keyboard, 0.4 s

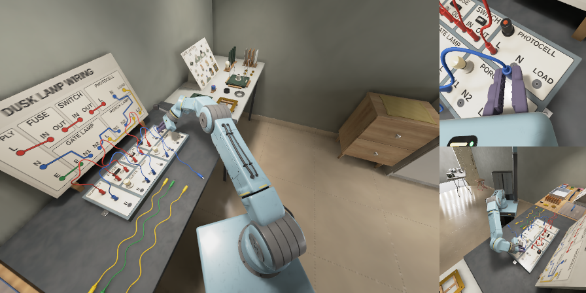R -331 587 629, -76 54 -36, -43 0 90, 11. Base. Camera 677, 0 76 65, 100 0 0

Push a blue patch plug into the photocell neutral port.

> a22 f11 s9 k2 e2 j3 x11
